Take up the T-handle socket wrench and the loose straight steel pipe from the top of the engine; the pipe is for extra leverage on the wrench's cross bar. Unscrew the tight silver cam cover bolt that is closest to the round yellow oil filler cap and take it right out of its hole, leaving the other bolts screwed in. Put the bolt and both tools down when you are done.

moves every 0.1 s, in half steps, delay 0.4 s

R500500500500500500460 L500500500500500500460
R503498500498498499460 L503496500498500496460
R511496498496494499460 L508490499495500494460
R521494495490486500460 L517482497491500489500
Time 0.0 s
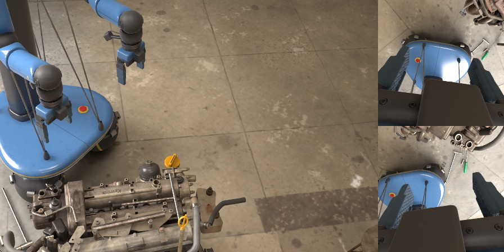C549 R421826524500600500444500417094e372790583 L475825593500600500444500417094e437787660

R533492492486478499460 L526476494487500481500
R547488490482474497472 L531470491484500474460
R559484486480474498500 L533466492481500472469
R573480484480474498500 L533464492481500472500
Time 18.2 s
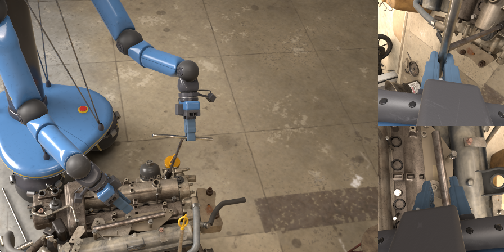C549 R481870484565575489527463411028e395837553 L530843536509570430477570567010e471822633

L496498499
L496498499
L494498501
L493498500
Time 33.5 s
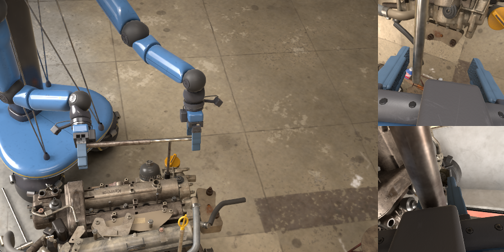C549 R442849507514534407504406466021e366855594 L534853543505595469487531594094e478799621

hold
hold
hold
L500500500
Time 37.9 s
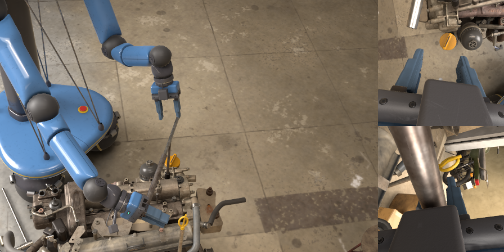C549 R512850460591534478533406491020e410811534 L512854570519587454404526509054e454842649

L494504501465498504500
L493502500465498504500
L495502496465498504500
L495504489462498505500
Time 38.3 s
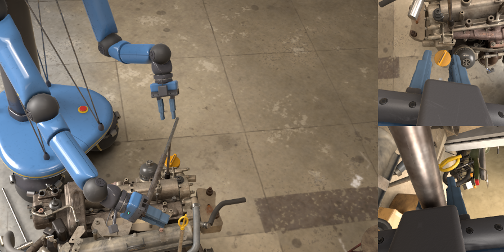C549 R512850460591534478533406491020e410811534 L510855570517572433403523500030e449847660

L497504480462498505500
L497504470465498504500
L499506464465498504500
L499506464465498504500
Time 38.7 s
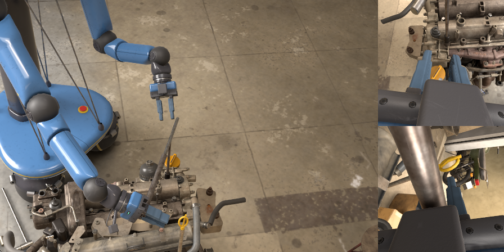C549 R512850460591534478533406491020e410811534 L509856568516551416402519493030e442851668

L499504464465498504500
L497504466464498506500
L499504467464496506500
L501504464466496505500
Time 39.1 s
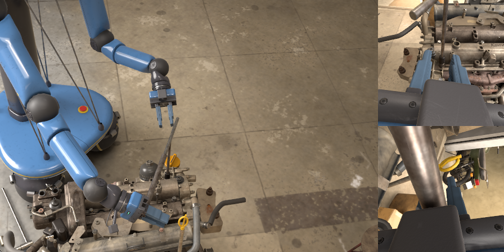C549 R512850460591534478533406491020e410811534 L509857561516527405402512487030e440852669

L504502454470498503500
L508498441479498502500
L512494429487498501500
L512492425
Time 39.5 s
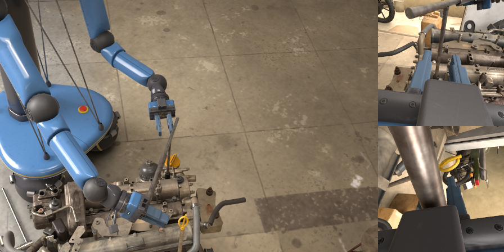C549 R512850460591534478533406491020e410811534 L509859553518502402402504482030e442851666

L512492435
L508492451
L505494469
L503496482
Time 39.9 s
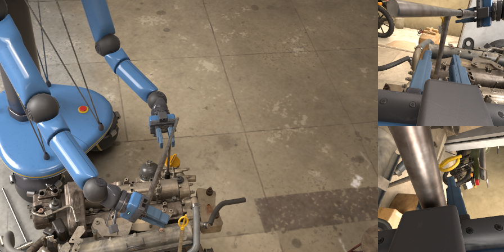C549 R512850460591534478533406491020e410811534 L512858538519491402402501481030e449845654

hold
hold
L499500502500500500470
hold
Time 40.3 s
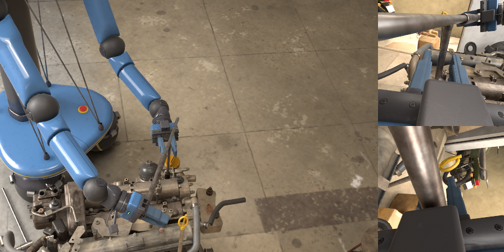C549 R512850460591534478533406491020e410811534 L513857530519491402402501481030e453841647

hold
L500498500
hold
hold
hold
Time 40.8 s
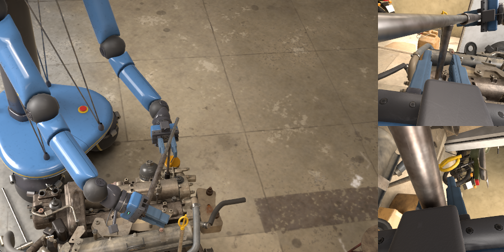C549 R512850460591534478533406491020e410811534 L513857530519491402402501481020e453841647

hold
R499498502502500501524
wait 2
R500498500
hold
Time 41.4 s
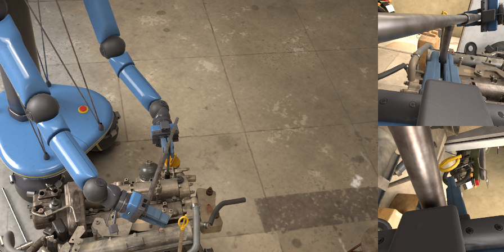C549 R512850460591534478533406491020e410811534 L513857530519491402402501481009e453841647

R500498500
hold
hold
R499500502500500500500
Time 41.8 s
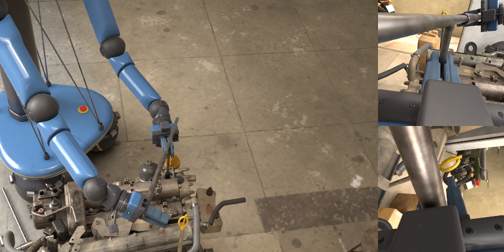C549 R512850460591535478533406491020e410811534 L513857530519491402402501481009e453841647

hold
R498498503500500500512
R494496515503498502500
R487496535505496504480
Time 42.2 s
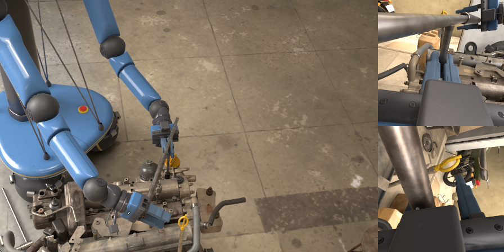C549 R512850460591534478533406490044e410811534 L513857530519492402402501481009e453841647

R479496559508492506500
R472492576511488508500
R476488591515486511500
R485486600516484512500
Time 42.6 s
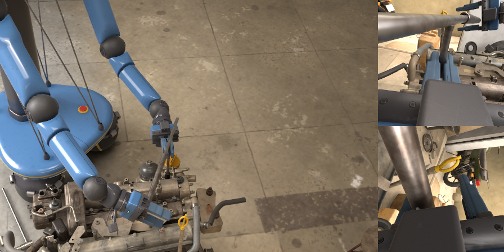C549 R511849462591536480534407489056e408817537 L513857529519492402402501481009e453841647

R492484603513482512500
R497484599513480512500
R499486576510484510500
R501490550507490507500
